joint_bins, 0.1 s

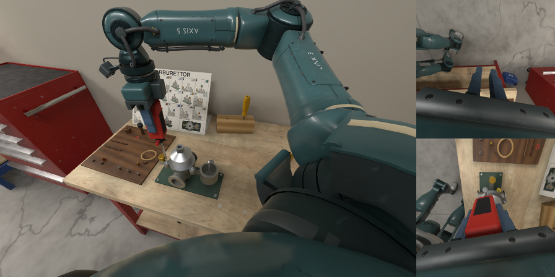R joints 116 41 -102 102 -70 92 13, 442 -172 1079, -1 -1 -100, 72 -69 0, 42. L joints 122 72 -100 117 109 -104 -27, 362 318 1101, 1 -1 -100, 96 29 1, 16. Torso joints 396. Base. Head -42 42. Camera 92 -55 1330, 55 -49 -68, -66 -75 0

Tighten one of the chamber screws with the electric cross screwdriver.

127 128 128 128 128 127 128 74 128 128 128 128 128 128 128 37 128 128 128 128 128 128
